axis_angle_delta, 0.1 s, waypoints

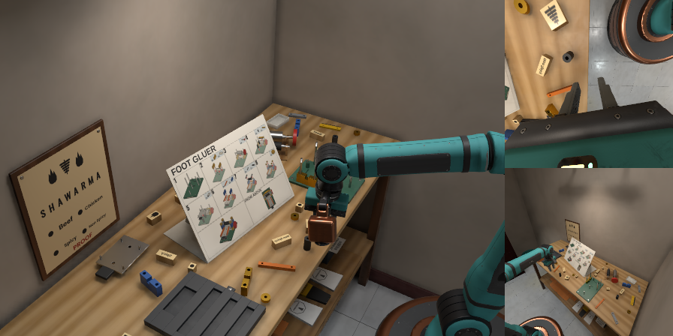R 504 115 129, 0 0 -100, -100 -8 0, 33. Base. Camera 316 1205 1110, 28 -76 -58, -93 -36 2

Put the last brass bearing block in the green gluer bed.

position: -0.1 -0.1 0.1
base: 2.3 2.1 -1.5
